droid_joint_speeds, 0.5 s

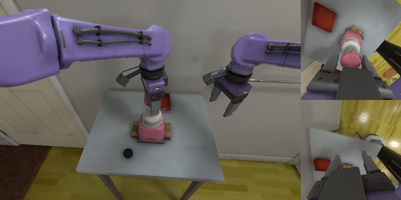R joints 161 45 23 112 -25 -87 132, 453 -288 169, 0 0 -100, -96 -27 0, 66. L joints 147 -9 41 81 8 -81 -12, 472 -44 187, 0 0 -100, -99 -17 0, 70. Torso joints 677. Base. Camera 130 -8 565, 68 -6 -73, -9 -100 0

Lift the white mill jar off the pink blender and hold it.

[0.00, 0.00, 0.00, 0.00, 0.00, 0.00, 0.00, 0.30, 0.00, 0.00, 0.00, 0.00, 0.00, 0.01, 0.00, 0.26, 0.000, 0.000, 0.000, 0.000]
